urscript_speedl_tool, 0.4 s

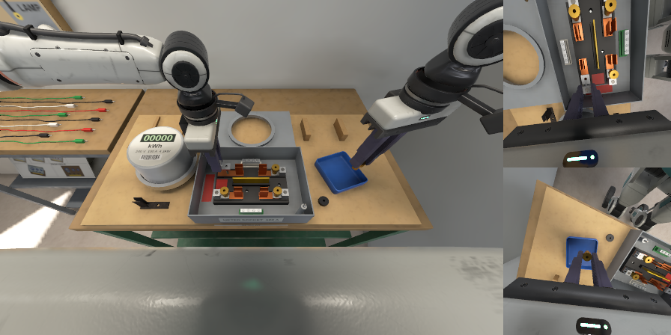R 267 333 234, 0 100 1, -96 0 -27, 22. L -95 381 256, 0 100 0, 0 0 -100, 19. Base. Head 0 57. Camera 475, 0 84 54, 100 0 0

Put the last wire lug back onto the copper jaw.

speedl(in_tool([0.000, 0.000, 0.000, 0.00, 0.00, 0.00]), a=5) # right
rq_move(255) # right
speedl(in_tool([0.002, -0.002, 0.020, 0.00, 0.00, 0.00]), a=5) # left
rq_move(255) # left
set_base([0.000, 0.000, 0.000])
set_head([0.00, 0.00])
